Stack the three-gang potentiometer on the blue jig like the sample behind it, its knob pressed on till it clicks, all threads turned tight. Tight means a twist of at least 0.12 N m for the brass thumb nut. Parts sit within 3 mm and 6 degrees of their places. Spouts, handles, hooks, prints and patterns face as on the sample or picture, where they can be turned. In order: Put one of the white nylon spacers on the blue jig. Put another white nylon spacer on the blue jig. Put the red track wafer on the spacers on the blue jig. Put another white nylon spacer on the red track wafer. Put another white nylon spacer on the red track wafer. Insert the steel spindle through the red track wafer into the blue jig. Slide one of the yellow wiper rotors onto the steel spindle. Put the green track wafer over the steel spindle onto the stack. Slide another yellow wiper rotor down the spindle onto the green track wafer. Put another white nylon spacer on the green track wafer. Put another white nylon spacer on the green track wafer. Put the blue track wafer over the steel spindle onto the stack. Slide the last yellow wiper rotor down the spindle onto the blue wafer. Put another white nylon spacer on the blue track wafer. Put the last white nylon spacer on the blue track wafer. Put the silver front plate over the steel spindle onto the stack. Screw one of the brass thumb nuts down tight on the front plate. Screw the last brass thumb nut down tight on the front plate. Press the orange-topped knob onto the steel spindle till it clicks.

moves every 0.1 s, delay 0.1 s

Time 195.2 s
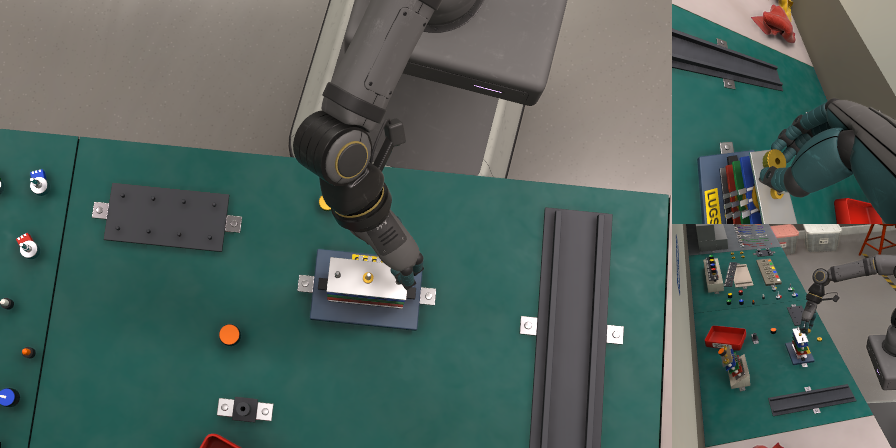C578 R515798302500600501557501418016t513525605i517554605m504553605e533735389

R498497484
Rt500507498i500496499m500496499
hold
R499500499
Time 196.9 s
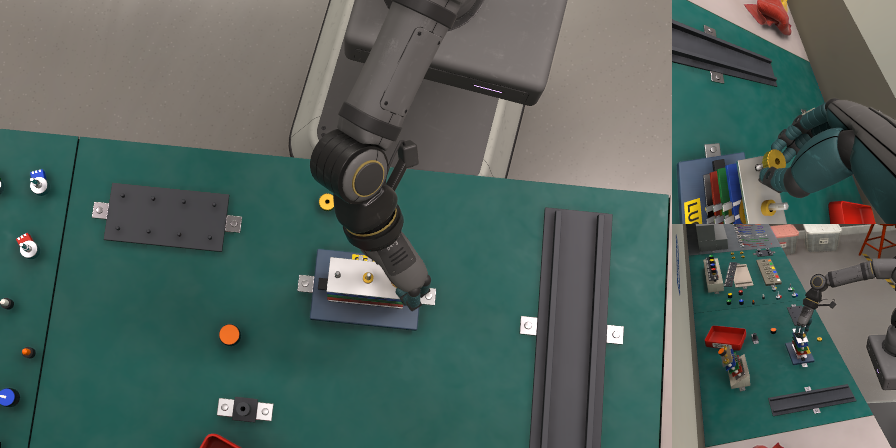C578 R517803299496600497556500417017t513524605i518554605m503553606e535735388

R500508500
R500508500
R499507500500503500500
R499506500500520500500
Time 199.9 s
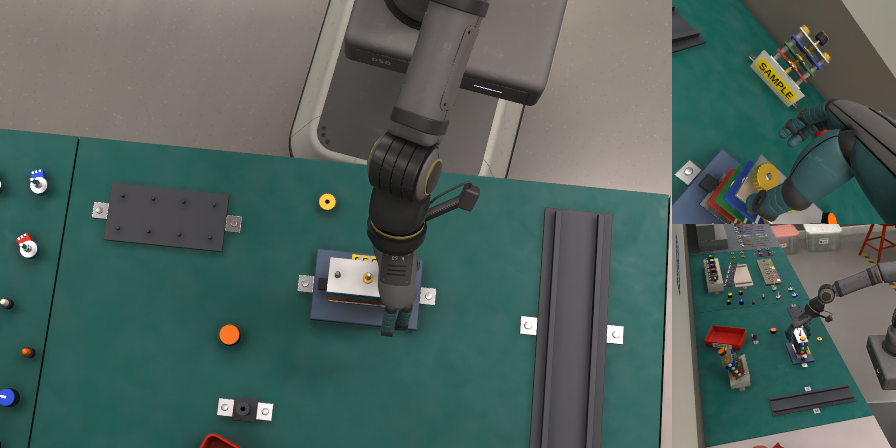C578 R516806295500600500489500401061t512501604i518575606m503575605e539734392

R501500497
R503500494
R507500488
R510500483
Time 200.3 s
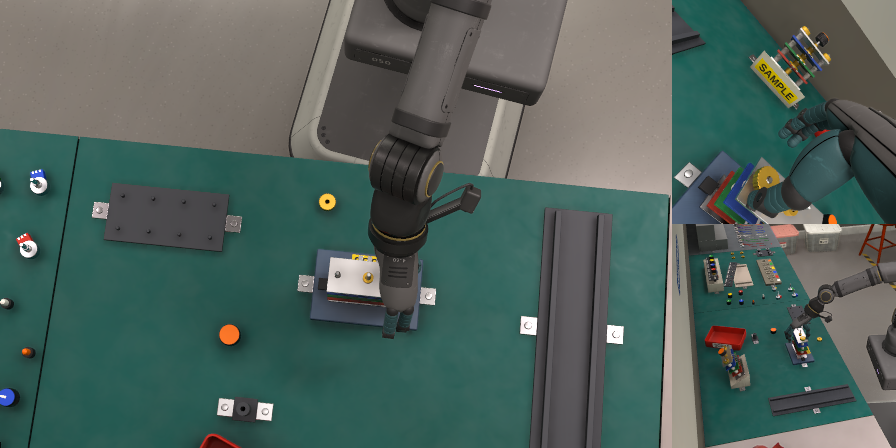C578 R517806294500600500489500401061t512502604i518575606m503575605e540735391

R507501478
R500501475t501504501
R488501479
R478500488t498505501
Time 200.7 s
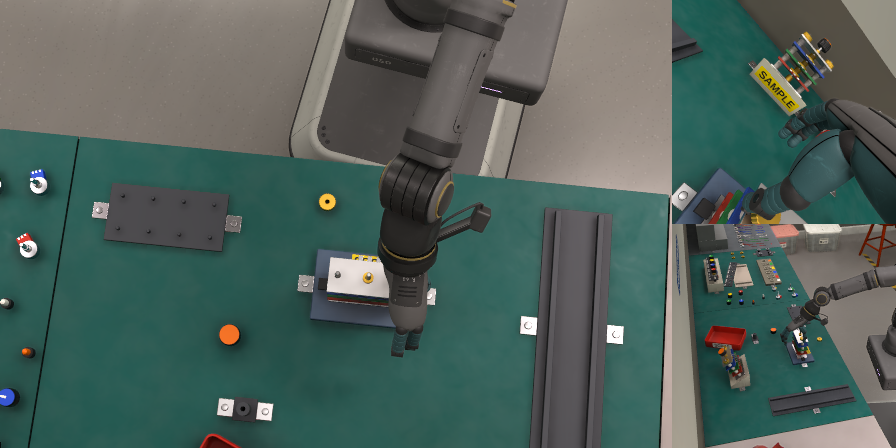C578 R519807288500600500489500401062t515500604i518575606m503575605e542737386

R476500501t496505500
R479500514t494502500
R490500521
R503500523t496497500
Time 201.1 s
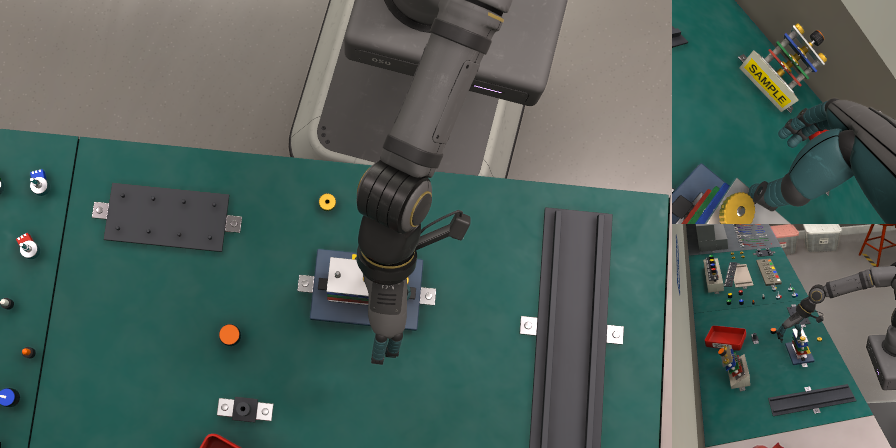C578 R512807289500600500489500401053t512509605i518575606m503575605e540737385

R515500516t498494499
R522500506t501494499
R522500493t505494500
R516500481t509497501
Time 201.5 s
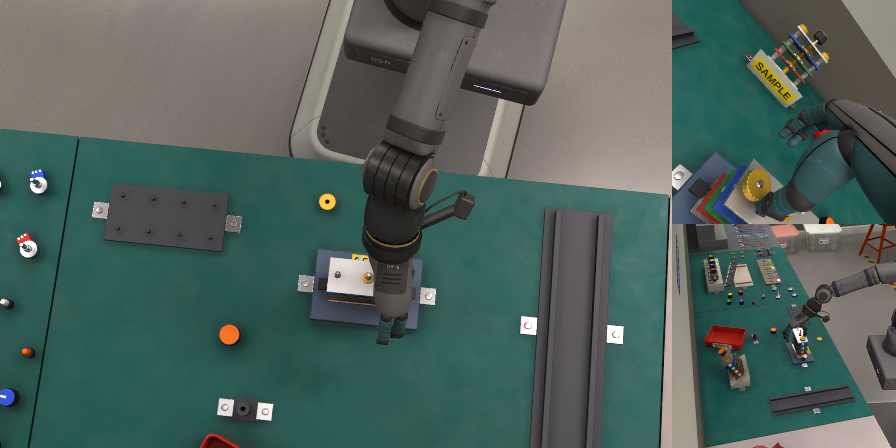C578 R516807293500600500489500401061t504501603i518575606m503575605e539735389

R504500476t510502501
R489500477t507507501e508511475
R479500487500500500500t502509501
R475500501t499508500
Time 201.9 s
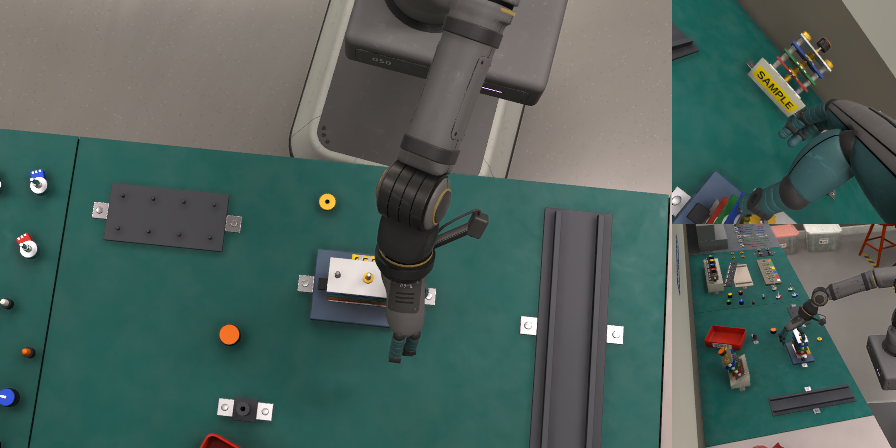C578 R517807286500600500489500401063t520500604i518575606m503575605e543738383

R480500513t495506500
R490500522t493502500
R503501523t492497500
R516501518t494492500
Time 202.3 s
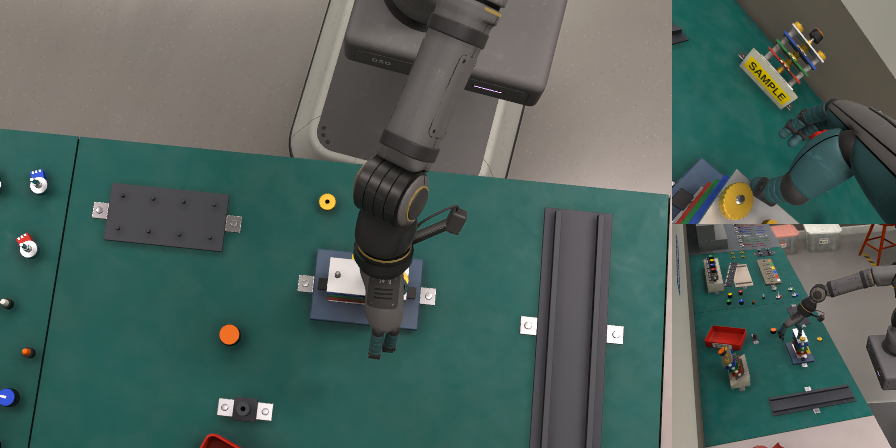C578 R512807290500600500489500401049t512513604i518575606m503575605e540736387

R522501506t499489500
R523501492t504489500
R516500482t509492500
R504500475t511499501
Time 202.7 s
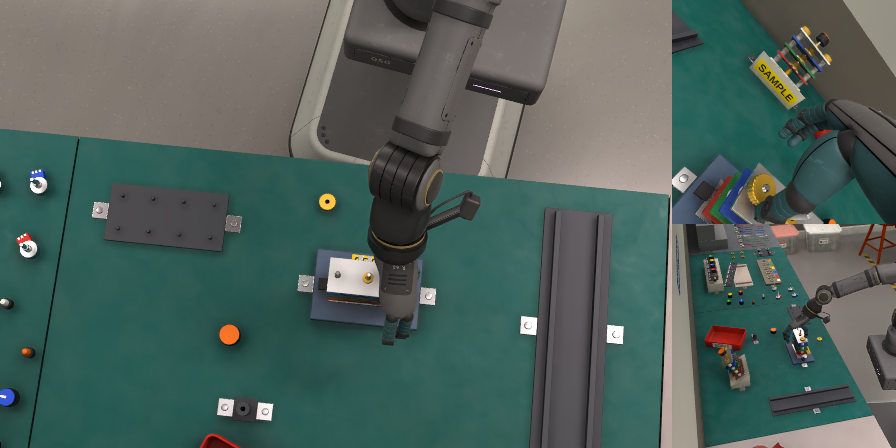C578 R518807292500600500490500401068t506495603i518575606m503575605e541736388

R491500477t510505501
R478501486t504508501
R476501501t499507501
R479500514t495506500
